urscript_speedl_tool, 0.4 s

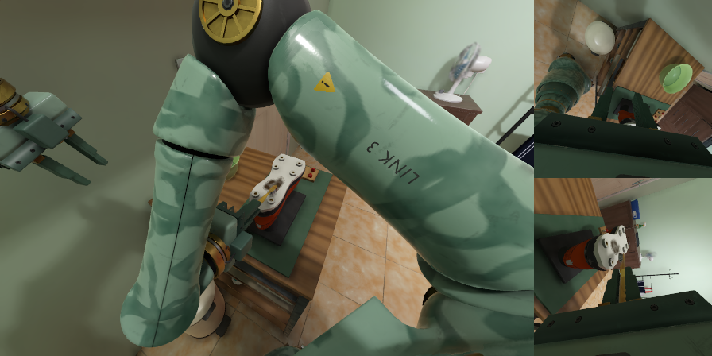R -29 311 240, 47 25 85, 12 -97 22, 9. L -332 214 256, 11 97 23, 22 -26 94, 36. Base. Head -26 43. Camera 553, 0 68 74, 100 0 0

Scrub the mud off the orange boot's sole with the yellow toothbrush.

speedl(in_tool([0.002, -0.031, 0.014, 0.00, -0.02, 0.00]), a=5) # right
rq_move(254) # right
speedl(in_tool([0.000, 0.000, 0.000, 0.00, 0.00, 0.00]), a=5) # left
rq_move(172) # left
set_base([0.000, 0.000, 0.000])
set_head([0.00, 0.00])
